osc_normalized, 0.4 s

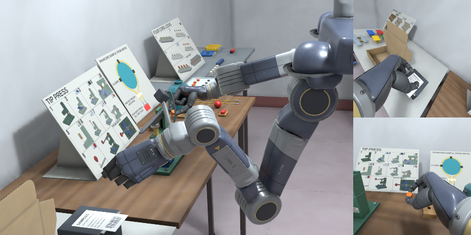R 634 -300 108, 46 60 -65, 87 -15 48, 6, tips 17 30 124, 18 57 126, 6 45 63, -10 43 56, -22 42 50. L 491 411 211, 72 -33 -62, -42 -91 0, 19, tips 15 -23 125, 15 -71 125, 6 -44 74, -10 -40 66, -22 -39 60. Base. Camera -61 1361 714, 36 -87 -33, -93 -36 -6

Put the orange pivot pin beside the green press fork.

[-0.263, 0.199, 0.056, -0.248, -0.289, 0.265, 1.00, 0.000, 0.000, 0.000, 0.000, 0.000, 0.000, 0.000, 0.000, 0.000, 0.000, 0.000, 0.000, 0.000, 0.000, 0.000, -0.001, 0.002, -0.001, 0.000, 0.000, 0.000, 0.61, 0.000, 0.000, 0.000, 0.000, 0.000, 0.000, 0.000, 0.000, 0.000, 0.000, 0.000, 0.000, 0.000, 0.000, 0.000, 0.000, 0.000, 0.000]
